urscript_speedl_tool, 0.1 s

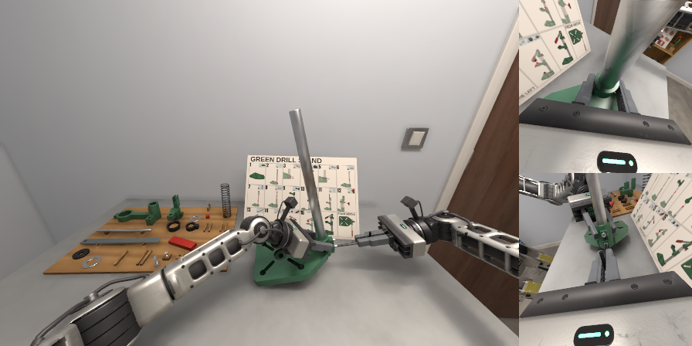R 280 345 379, -96 27 6, 5 -2 100, 4. L 176 354 385, 89 39 23, 28 -9 -95, 38. Base. Head -5 21. Camera 448, 0 36 93, 100 0 0

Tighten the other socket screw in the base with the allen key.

speedl(in_tool([0.000, 0.000, 0.000, 0.02, 0.01, 1.53]), a=5) # right
rq_move(254) # right
speedl(in_tool([0.000, 0.000, 0.000, 0.00, 0.00, 0.00]), a=5) # left
rq_move(253) # left
set_base([0.000, 0.000, 0.00])
set_head([0.00, 0.00])
